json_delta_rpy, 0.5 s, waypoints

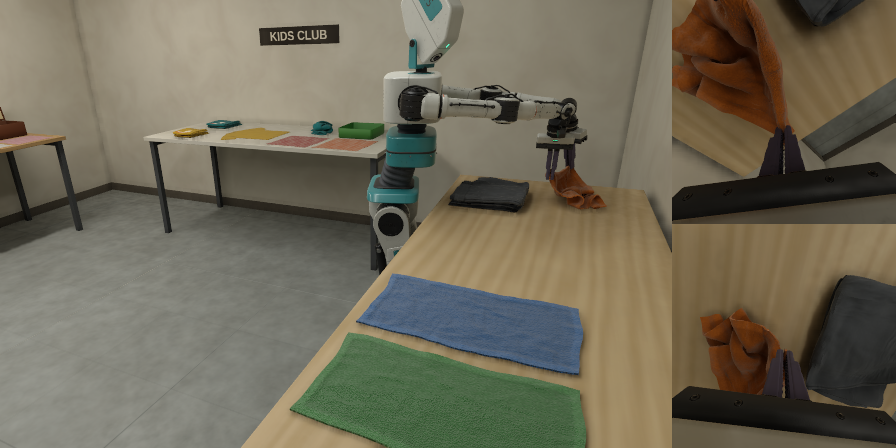R 586 28 911, 2 9 -100, -98 19 0, 5. L 705 196 914, 21 18 -96, -67 74 0, 4. Base. Camera 77 -1894 1436, -17 92 -36, 98 17 -3

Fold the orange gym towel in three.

{"right": {"position": {"x": 6.1, "y": -3.9, "z": 37.5}, "rotation": {"roll": -2.6, "pitch": -4.9, "yaw": -1.2}, "grip": 0.00}, "left": {"position": {"x": -5.4, "y": 5.9, "z": 36.3}, "rotation": {"roll": -4.8, "pitch": -3.3, "yaw": 4.0}, "grip": 0.00}}
